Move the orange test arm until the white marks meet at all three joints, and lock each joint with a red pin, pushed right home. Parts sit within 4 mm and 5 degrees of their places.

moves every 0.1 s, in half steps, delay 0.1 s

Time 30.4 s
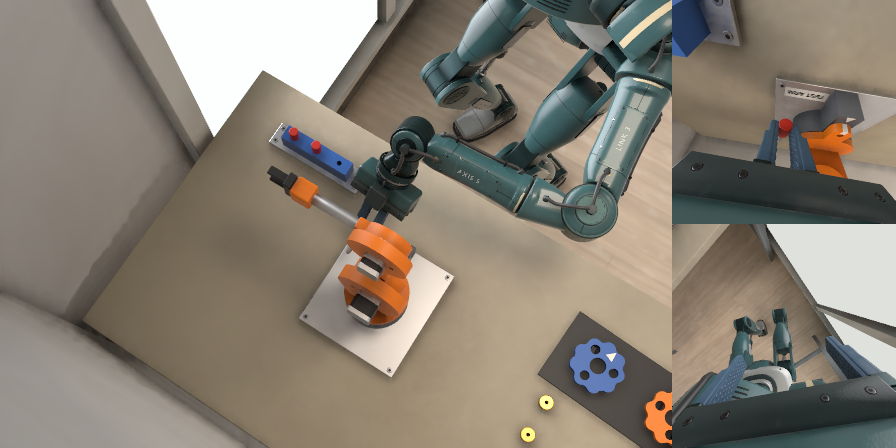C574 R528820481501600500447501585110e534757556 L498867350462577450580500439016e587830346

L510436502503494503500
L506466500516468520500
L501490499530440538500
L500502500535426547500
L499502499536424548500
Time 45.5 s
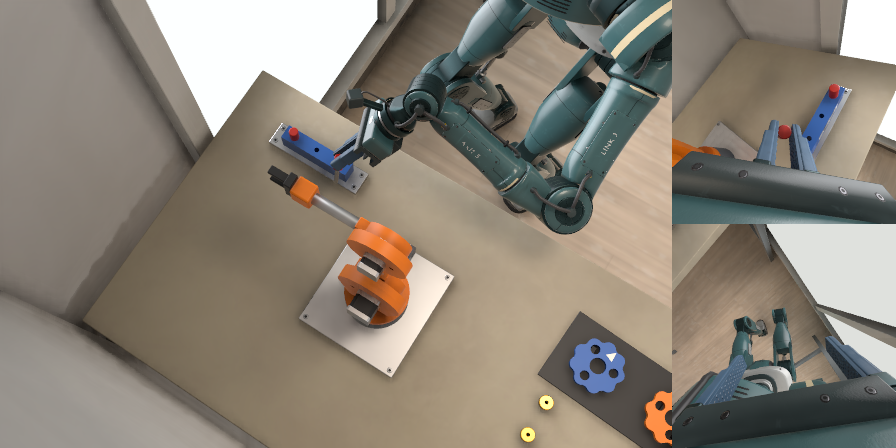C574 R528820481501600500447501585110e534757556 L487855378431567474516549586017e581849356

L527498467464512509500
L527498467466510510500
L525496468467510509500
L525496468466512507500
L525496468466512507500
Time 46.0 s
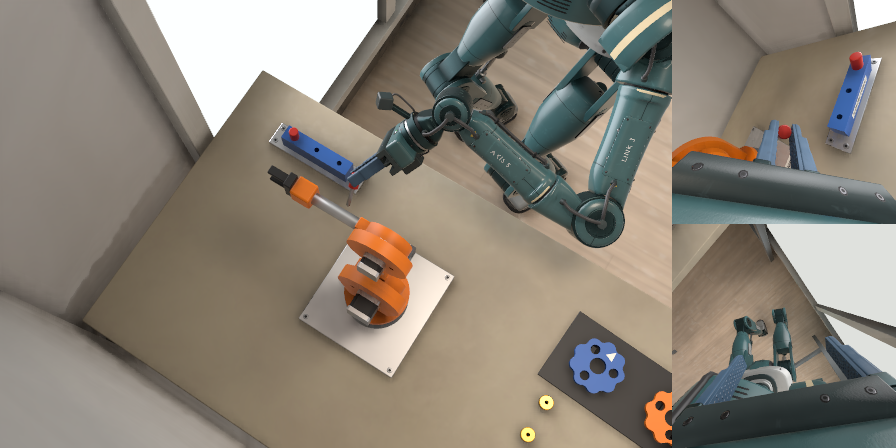C574 R528820481501600500447501585110e534757556 L494854369423551463519575564017e594848349

L527496467467512509500
L525496468466510510500
L527496470466510510500
L525496468467512509500
L525496468466512507500
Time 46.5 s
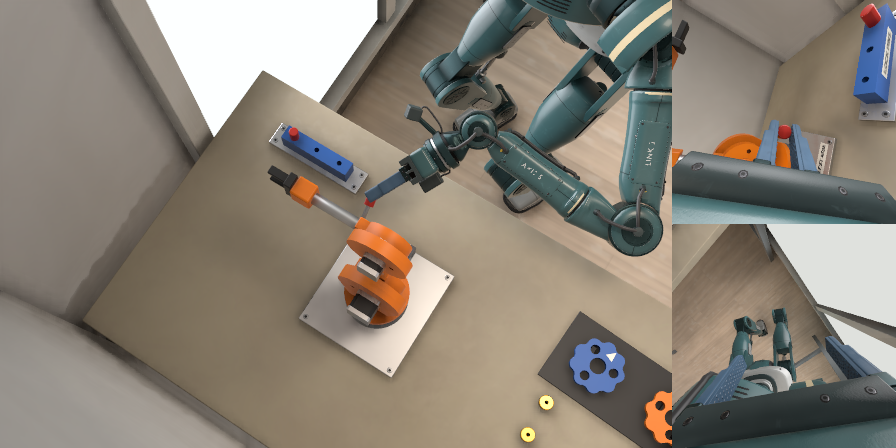C574 R528820481501600500447501585110e534757556 L501853360415531458517592534017e609846344

L525496468466510507500
L527496470467512509500
L525496468467512509500
L520496468469510507500
L505498468479506506500
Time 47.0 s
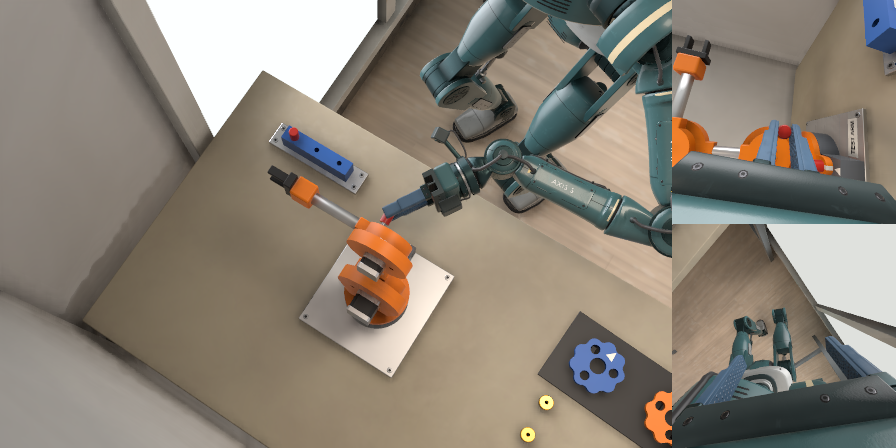C574 R528820481501600500447501585110e534757556 L508852352409512460512599502017e625843343

L495498469490504504500
L492500477496502501500e500490497
L493500487
hold
L499500499
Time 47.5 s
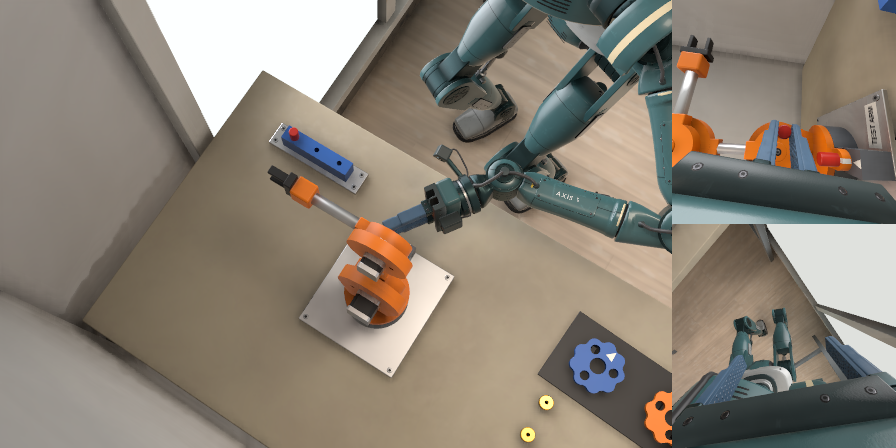C574 R528820481501600500447501585110e534757556 L507852346408507462510599493017e628841342

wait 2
L499500496
L495500491
L493500490
L493500490
L493500490
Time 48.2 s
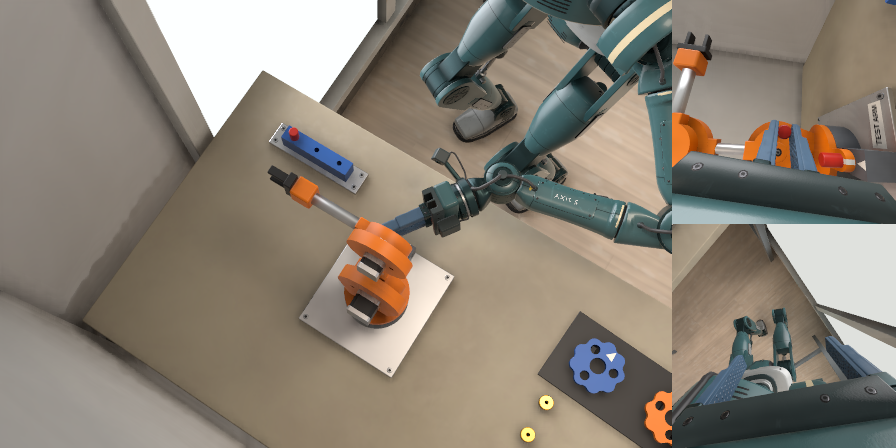C574 R528820481501600500447501585110e534757556 L506852344408507462510599494017e628841342

L493500490
L492500486
L491500481
L487500477
L483500475
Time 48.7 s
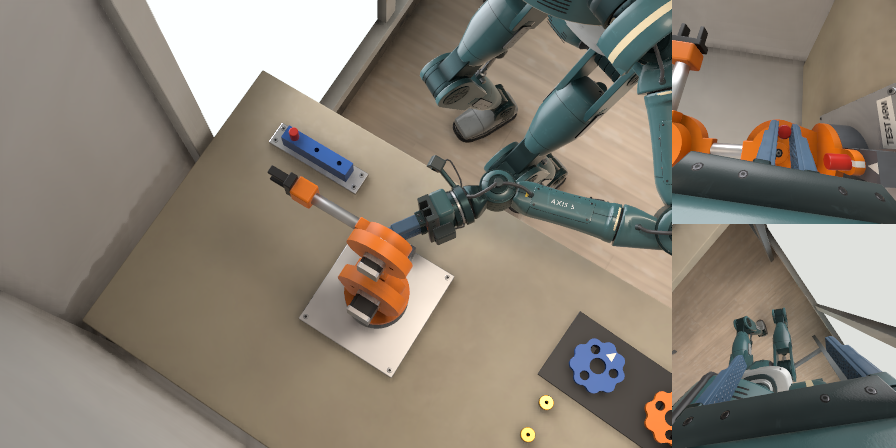C574 R528820481501600500447501585110e534757556 L504852341408507462510599494017e627841342

L483500475
L488500478
L492500486
L495500491
L497500494
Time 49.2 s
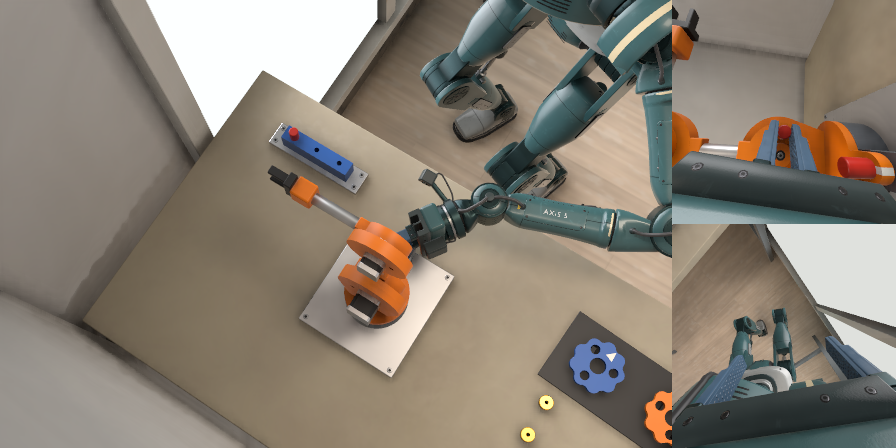C574 R528820481501600500447501585110e534757556 L500852335408507462510599494017e624841342

hold
hold
L499500499
L500500500500500500512
hold
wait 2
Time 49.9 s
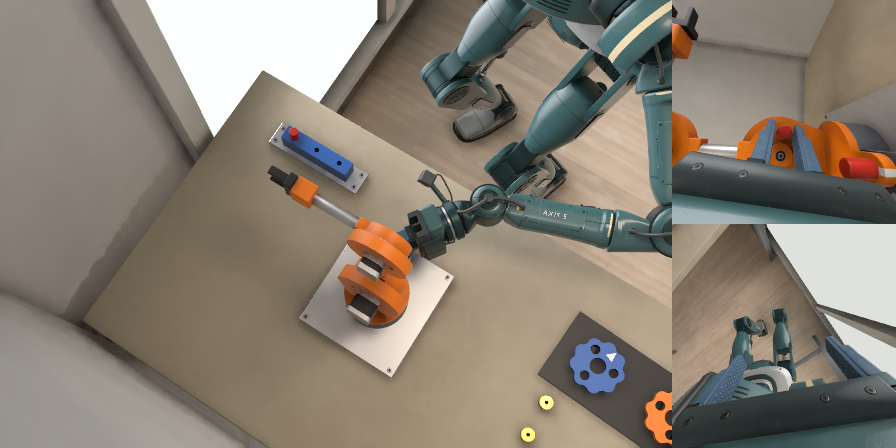C574 R528820481501600500447501585110e534757556 L500852335408507462510599494029e624841342

L501500501500500500508
L511500509
L522500521
L523500539509496497500
L515500552517494495500
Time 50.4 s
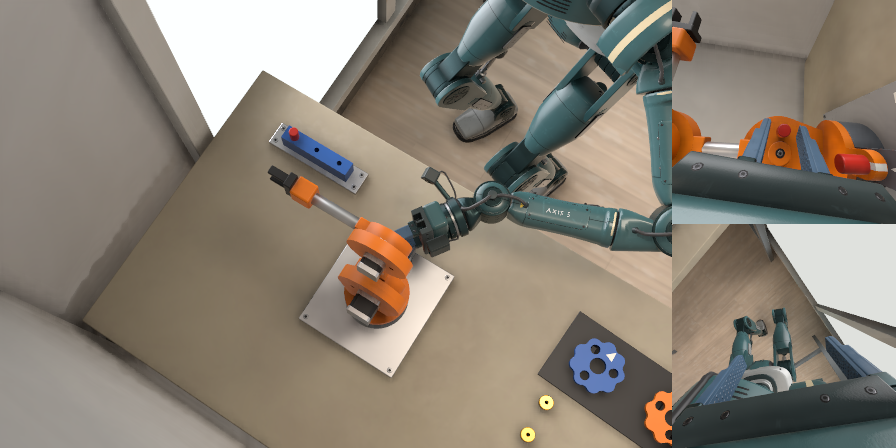C574 R528820481501600500447501585110e534757556 L502852337408507462510599494037e626841342

L495500551527492494500
L479504544533490491500
L470504541534488490500
L469504543534490490500e436506505
L469504543534490493500e438504506
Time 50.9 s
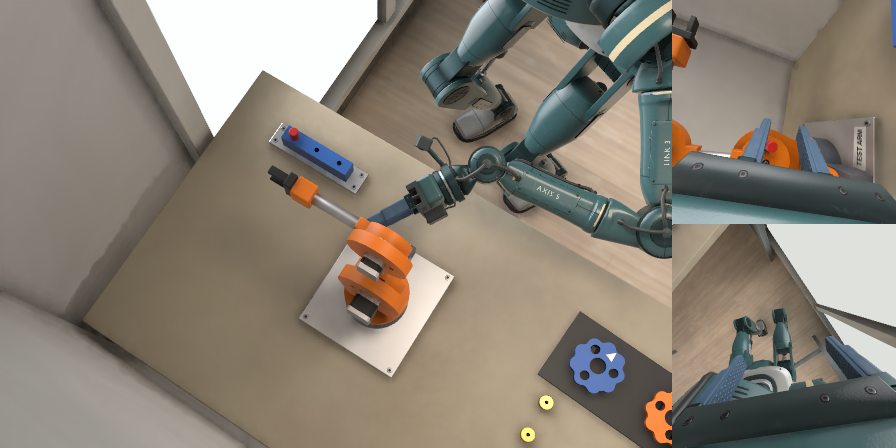C574 R528820481501600500447501585110e534757556 L500852349412523458516597520037e617842342

L470506541534488493500
L472506543534488490500
L470504544534490490500
L470504544536490491500
L470506544536490491500
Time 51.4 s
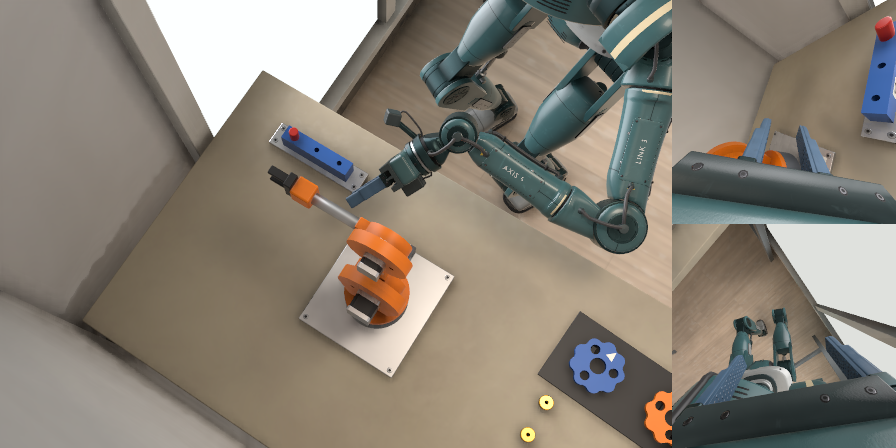C574 R528820481501600500447501585110e534757556 L492854361419543461519584551037e600844345

L470506544533488491500
L470506544533488491500
L471506546536490491500
L471506546536490491500
L471506546533490491500
